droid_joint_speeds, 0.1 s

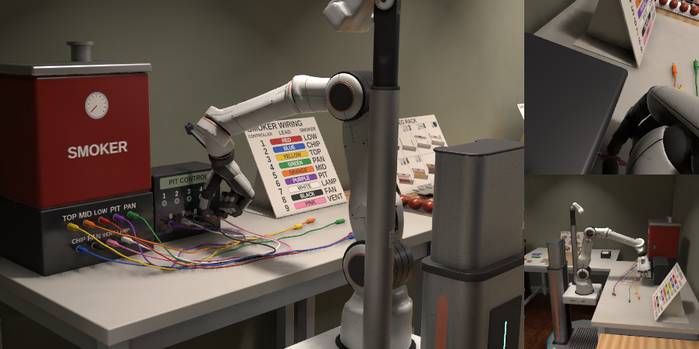R joints -5 5 104 -47 70 97, 631 -21 43, 33 25 -91, -1 -96 -27, 0, tips 24 53 155, 26 79 157, 10 64 90, -15 61 80, -31 60 72. Torso joints 350. Base. Camera -843 1197 522, 71 -68 -18, -69 -72 0

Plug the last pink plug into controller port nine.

[-0.01, 0.05, -0.07, 0.00, 0.03, -0.01, 1.00, 0.000, 0.000, 0.000, 0.000, 0.000, 0.000, 0.000, 0.000, 0.000, 0.000, 0.000, 0.000, 0.000, 0.000, 0.000, 0.000, 0.000, 0.000, 0.00]
